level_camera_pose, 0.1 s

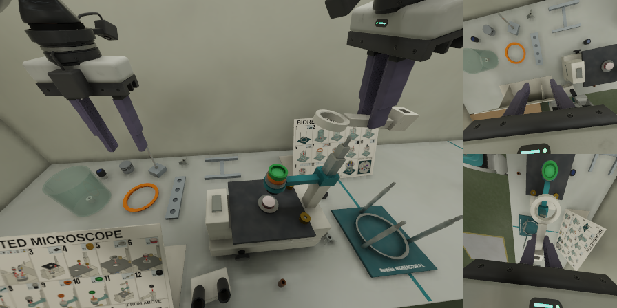R 263 143 262, 33 94 3, -8 0 100, 19. L -233 215 269, -1 100 0, 100 1 3, 55. Base. Head 2 42. Camera 1364, 0 67 74, 100 0 0
R566536315533594503492500600019 L442554317499600500600501503055 B500500500 E500500

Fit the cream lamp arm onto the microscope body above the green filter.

R554535315538592504491500600000
